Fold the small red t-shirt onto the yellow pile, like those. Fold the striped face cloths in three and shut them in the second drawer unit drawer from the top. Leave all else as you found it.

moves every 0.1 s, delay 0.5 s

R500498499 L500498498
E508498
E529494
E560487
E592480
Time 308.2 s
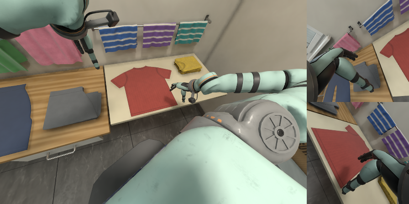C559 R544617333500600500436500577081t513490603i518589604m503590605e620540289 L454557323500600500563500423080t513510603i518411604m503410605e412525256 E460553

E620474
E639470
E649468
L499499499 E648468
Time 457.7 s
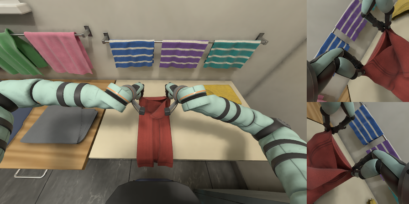C552 R520593331500595531466471589000t513531605i518543606m502537605e597581280 L486593332500595530465528411001t513471604i518458605m506459605e403547289 E500538

R501498507500499500500 L500498506 B493507493
R501498507500498500500 L501498506501498500500 B492508493
R501498507e502494502 L501498506501498500500 B492509493
R501498508500498500500e501495502 L500499506500498500500 B492509492
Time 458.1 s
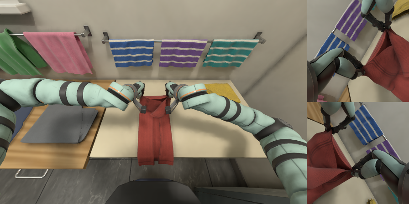C552 R520594334499595531465471589000t513531605i518543606m502537605e597581280 L486594334499595530466528410001t513471604i518458605m506459605e404547290 E500538

R501498510e500497501 L500499507 B491510491
R502499510501498500500 L501499508500498500500 B490511491
R501498510501498500500 L501498507 B490511490
R501498510500498500500 L501498507501498500500 B490511490
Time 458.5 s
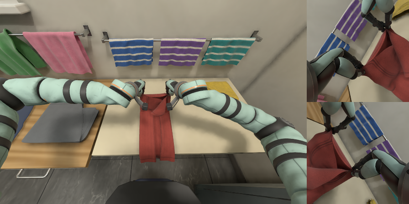C552 R520594337499595531463471588000t513531605i518543606m502537605e598579281 L486593337499595531468529410001t513471604i518458605m506459605e406548290 E500538

R501498511500498500500 L501498509500498500500 B489511490
R501499512500498500500 L501499509500498500500 B489512490
R501498511501498500500 L500498508501497500500 B489512489
R500498511501498500500 L500498509e506498503 B489512489
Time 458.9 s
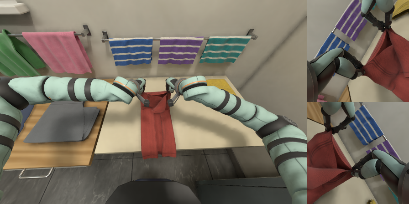C552 R521594341498595531461471587000t513531605i518543606m502537605e599578282 L487594340498595530471528409001t513471604i518458605m506459605e408548291 E500538

R501498511500498500500 L501498509500498500500 B489512489
R501498512500498500500 L500498509500498500500 B489512489
R501498512500498500500 L500498509500498500500 B489513489
R500498511500498500500 L500498509500498500500 B488513489
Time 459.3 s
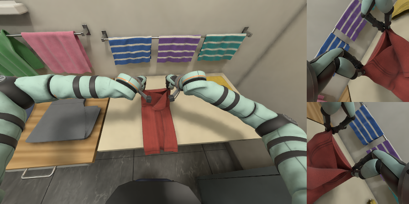C552 R521594348497595531458471586000t513531605i518543606m502537605e598577282 L487594345497595530474529408001t513471604i518458605m506459605e410549292 E500538

R499498511501498500500 L500498509501498500500 B489512490
R500498511501498500500 L500498508501498500500 B489511490
R501499511500498500500 L500499508500498500500 B489511490
R501499510500498500500 L501499508500498500500 B490511490
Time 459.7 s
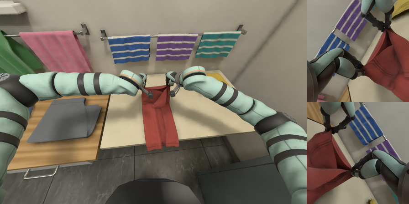C552 R522594353496595530455471585000t513531605i518543606m502537605e596575283 L488594349496595530477528407001t513471604i518458605m506459605e412548293 E500538

R500498510501498500500 L500498508500498500500 B491511490
R499498510501498500500 L499498507500498500500 B491510491
R499498509500498500500 L499498507501498500500 B491509492
R500498507 L500498506501498500500 B491509492
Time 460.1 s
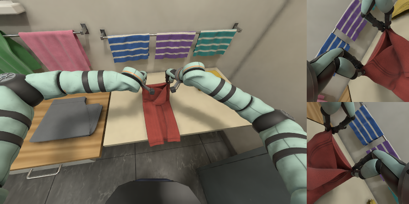C552 R522594359495595530453471583000t513531605i518543606m502537605e595574285 L488594354495595530480528406001t513471604i518458605m506459605e415548294 E500538

R501498507500499500500 L500498505 B492509493
R500498507501498500500 L499498505500499500500 B493508493
R499498506 L499499505500499500500 B494507494
R500499505500499500500 L500499504500499500500 B494506495
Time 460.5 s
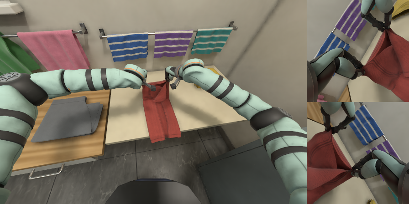C552 R522594364494595530450471582000t513531605i518543606m502537605e593573286 L488594358494595530483528406001t513471604i518458605m506459605e417549295 E500538

R500499505 L500498503501499500500 B495505495
R500498503 L500498502501499500500 B496504495
R500498502500499500500 L500499502500499500500 B497504497
R501498502 L500499501 B497503498
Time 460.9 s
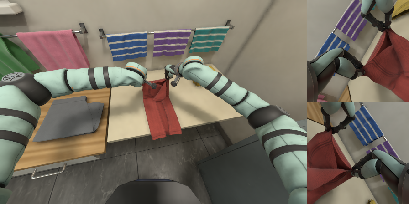C552 R521594367494595531448471580000t513531605i518543606m502537605e592572287 L488594360493595529485528405001t513471604i518458605m506459605e419549296 E500538

R500498501 L499498501 B498502498
R500498500
hold
hold
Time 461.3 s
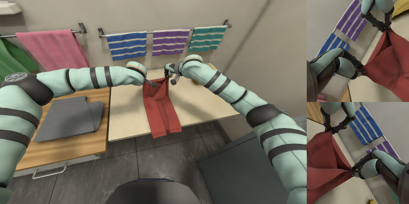C552 R521594369493595530447471580000t513531605i518543606m502537605e590572288 L488594362493595530486529405001t513471604i518458605m506459605e419549296 E500538

hold
hold
hold
B493499500
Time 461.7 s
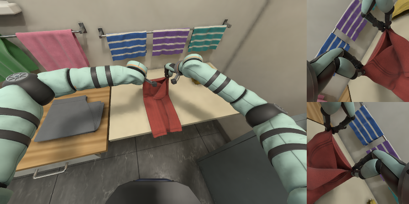C552 R521594370493595530447471580000t513531605i518543606m502537605e590572288 L488594363493595530486528405001t513471604i518458605m506459605e420549296 E500538

B480496500
B466492500
B455489499
B450488499
B451489499
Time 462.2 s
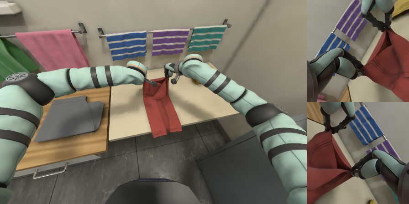C552 R521594369493595530447471580000t513531605i518543606m502537605e590571287 L488594362493595529486528405001t513471604i518458605m506459605e420549295 E500538

B458491500
B470493500
B485497500
hold
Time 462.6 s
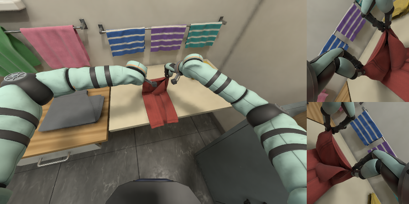C552 R521593369493595531447471580000t513531605i518543606m502537605e590572288 L488593362493595530486529405001t513471604i518458605m506459605e419549296 E500538

hold
hold
hold
hold
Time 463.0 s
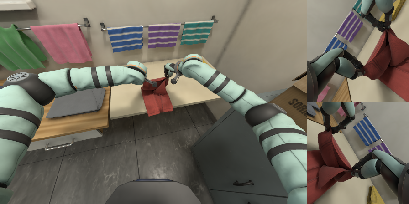C551 R521593371493595530447470580000t513531605i518543606m502537605e589572291 L488593364493595530486529405001t513471604i518458605m506459605e419550298 E500538

hold
hold
hold
hold
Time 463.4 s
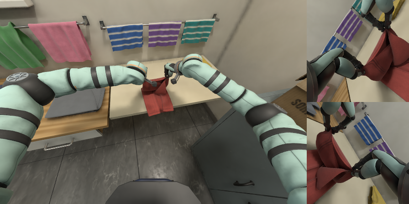C552 R521594370493595530447471580000t513531605i518543606m502537605e590572288 L488594362493595530486528405001t513471604i518458605m506459605e420549295 E500538

hold
hold
E495494
E489487
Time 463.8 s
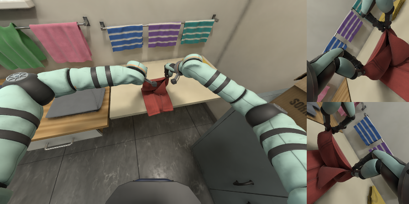C552 R521594370493595530447471580000t513531605i518543606m502537605e590572288 L488594363493595530486528405000t513471604i518458605m506459605e420549296 E500538

E487484
hold
hold
hold
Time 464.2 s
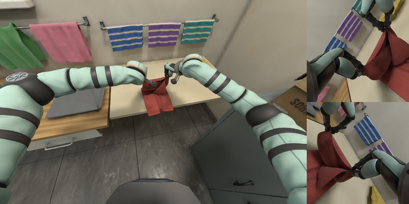C552 R521594370493595530447471579000t513531605i518543606m502537605e590572289 L487594362493595530487529405001t513471604i518458605m506459605e419549296 E500538

hold
hold
hold
hold
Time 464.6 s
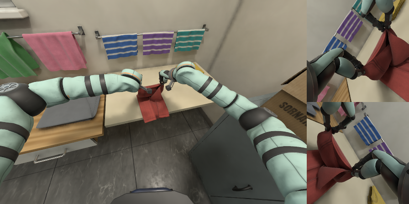C548 R515595370492595530443471577000t513531605i518543606m502537605e587573292 L482595361492595529491528405000t513471604i518458605m506459605e416550291 E497534

R500501495501500500500 L500501495502500500500
R501504491503500501500 L501504491503500501500
R502507486505500501500 L502507486505500501500
R503509483506500501500 L504509483506500502500
R503511483506500502500 L504511483506500502500
R503512483507500502500 L504512483507500502500
R503512483507499502500 L503512483507500502500
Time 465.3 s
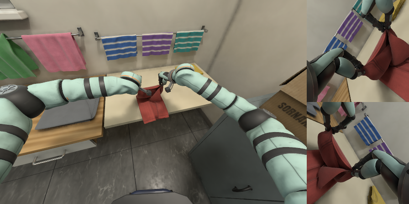C548 R515596368491594532444469576000t513531605i518543606m502537605e588575290 L482596359491594532491531405000t513471604i518458605m506459605e416551291 E497534

R504512484506499502500 L503513484506500502500
R504513485506500502500 L504513484506499502500e505514499
R504514485507500502500 L505514485507499502500e506514499
R505515485507500501500 L505515485507500502500e506517499
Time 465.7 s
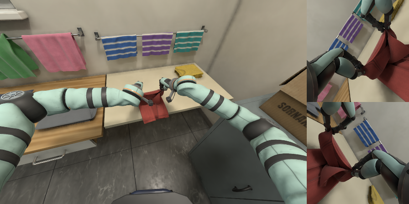C548 R516601362489591541444460573000t513531605i518543606m502537605e593583284 L483601353489591541490540409000t513471604i518458605m506459605e415557290 E497534

R505515486506500501500 L505515486506500502500
R505514487506500502500 L504514487506500502500
R505515488507500502500 L505514487507500502500
R505516487507500502500 L505515487507500501500
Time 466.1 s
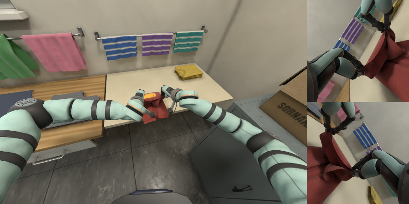C548 R517608356486586550445451568000t513531605i518543606m502537605e597592277 L485608347486586549489548413000t513471604i518458605m506459605e417564290 E497534

R506515487507500502500 L505516487507500501500
R505515488507500502500 L505516488507500502500e510517496
R505515489506500502500 L505515489506500502500e510515497
R505513491505500501500 L504512490505500502500e508513496
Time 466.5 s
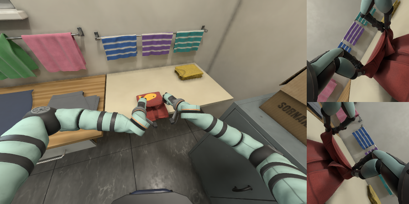C548 R520614350484580558447444563000t513531605i518543606m502537605e599600267 L487614341483580558487556418000t513471604i518458606m506459605e419572288 E497534

R503509494504500501500 L502508493504500501500
R501503496 L501503496
R500500498
hold
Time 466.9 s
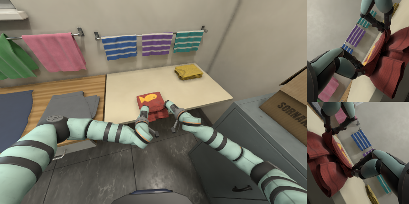C548 R522621345481573565448436557000t513531605i518543606m502537605e599608256 L490621337482573565486564424000t513471604i518458606m506459605e423581287 E497534

hold
hold
hold
L499499499
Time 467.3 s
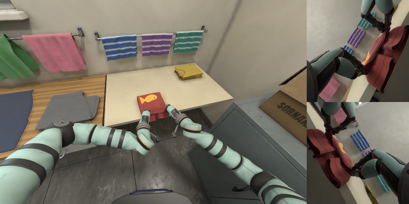C548 R523624344481571568449434555000t513532605i518543606m502537605e598611252 L490624335481571568485566427000t513471604i518458606m506459605e424584286 E497534

R499498499 L498499500
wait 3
Rt502519492i498487494m502497497 Lt501483494i499513494m498506497
Rt501507496i500500499m501505499 Lt500493498i500502499m498498499
Rt500493499i498512500m500515500 Lt500505500i501489500m498489499
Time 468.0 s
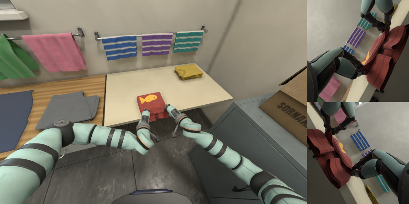C548 R523624344481571568449434555000t513532605i518543606m502537605e598611252 L490624336481571568485566427000t513471604i518458606m506459605e424583286 E497534

Rt499487500i496516500m500517500 Lt500509500i502484500m500485500
Rt499486501i498515499m500516501 Lt500511500i501484499m500485499
Rt500492501i499508500 Lt500507500i501491499m500491500
Rt500497500m500503500 Lt500502500i500497500m500497500
hold
R500498499499500500500i500499500 L499498499499500500500i500501500
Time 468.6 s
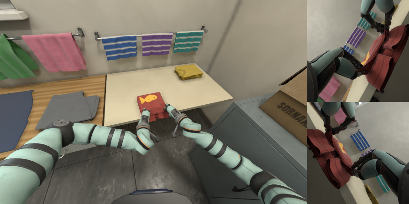C548 R523624344481571568449434555005t513530604i519549606m503547605e598611252 L490624336481571568485566427008t513472604i517452606m503452605e424583286 E497534

R499498499497500499500 L499498499497500499500i500501500
R499498500494500498500 L500498499494500498500
R499498500492500497500 L500498500491500498500
R500498500490500497500 L499498500490500498500
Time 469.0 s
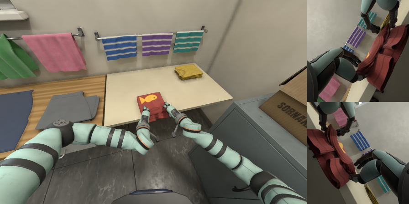C548 R523624344481571568449434555027t513520604i518560605m503559605e598611252 L490624336481571568485566427027t513481604i518440605m504441605e424583286 E497534

R500498500489500497500 L499498500490500497500e497489504
R499499500489500496500 L499498500490500497500
R499499501489500496500 L499499500489500497500
R499499500489500497500 L500499500489500497500
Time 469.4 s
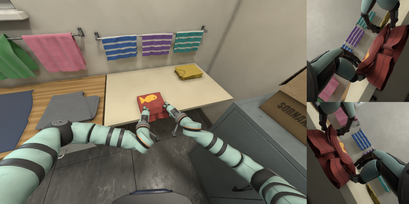C548 R523624344482576563448438559027t513520604i518559605m503559605e600608256 L490624335482576563486561422026t513480604i518441605m504441605e423582286 E497534

R499498500489500497500 L499498500489500497500
R500499498491500497500e501485515 L500498498491500497500
R501499494494500498500 L502500493494500498500e500495502
R502500490496500499500 L503500490496500499500
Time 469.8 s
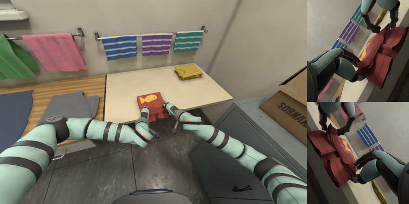C548 R523625344487586550445451568027t513520604i518559605m503559605e601601264 L490625335485585550489549413026t513480604i518441605m504441605e421578287 E497534

R503499488 L503500488
R502499486499500500500 L503500487
R502500486 L504500487
R504501487501500501500 L505500486501500500500
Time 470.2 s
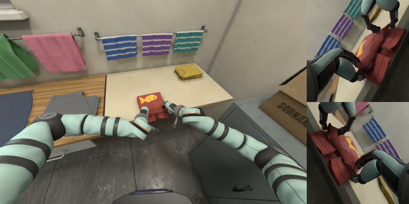C548 R523626343490592537444464574027t513520604i518559605m503559605e602595269 L490625335489592537490536407026t513480604i518441605m504441605e420575288 E497534

R506501487503500501500 L505500486504500501500
R503498499500500501500 L503498500500500501500
hold
hold
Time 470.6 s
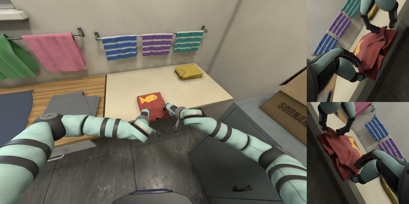C548 R524626338491593535443467575027t513520604i518559605m503559605e605596266 L492626330490593534491534406026t513480604i518441605m504441605e421577287 E497534

hold
hold
R502498499 L503498499
R499497498
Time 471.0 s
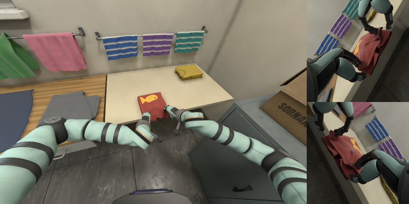C548 R525626336490593535443466575027t513520604i518559605m503559605e607596265 L493626328490593535491534407026t513480604i518441605m504441605e423579287 E497534

R496496497
R495496498
R497496500
R501499501
R502500500 L500498500
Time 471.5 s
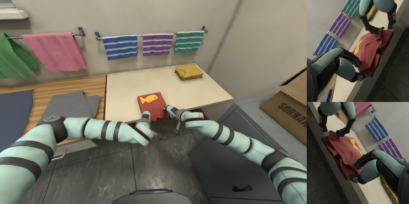C548 R524625337490593535444466575027t513520604i518559605m503559605e606596266 L493626328490593535491534406026t513480604i518441605m504441605e422579287 E497534

hold
Re497504498
Re490517490
Re482528483
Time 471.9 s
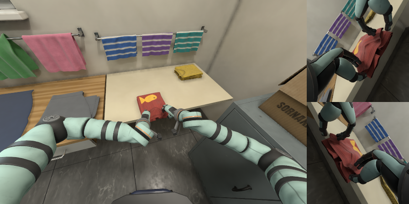C548 R522625336490593535444466575027t513520604i518559605m503559605e604597267 L492626328490593535490534406026t513480604i518441605m504441605e421579287 E497534

Re477532480
Re472531480
Re474525483
hold
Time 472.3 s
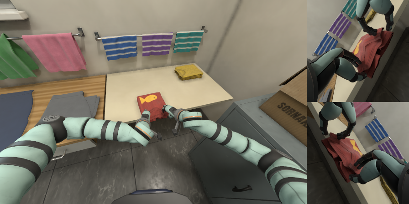C548 R522625336490593535444466575027t513520604i518559605m503559605e602600264 L492626328490593535490534406026t513480604i518441605m504441605e421578287 E497534

hold
hold
hold
E490499
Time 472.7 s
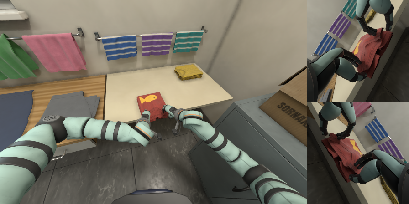C548 R522625336490593534443466575027t513520604i518559605m503559605e592613256 L492626328490593535490534406026t513480604i518441605m504441605e421578287 E497534

E465498
E432496
E401494
E381492
E377492
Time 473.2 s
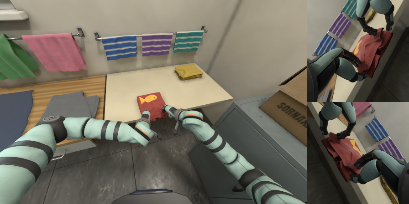C548 R521625336490593535443466575027t513520604i518559605m503559605e590613256 L491626328489593535491534406026t513480604i518441605m504441605e420578286 E497534

E390493
E419495
hold
hold
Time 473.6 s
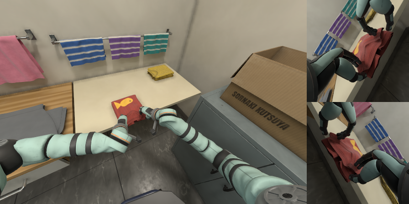C545 R481626336478593529420466550027t513520604i518559605m503559605e574614285 L456627318478593529525534409026t513480604i518441605m504441605e404579254 E476533

hold
hold
hold
hold
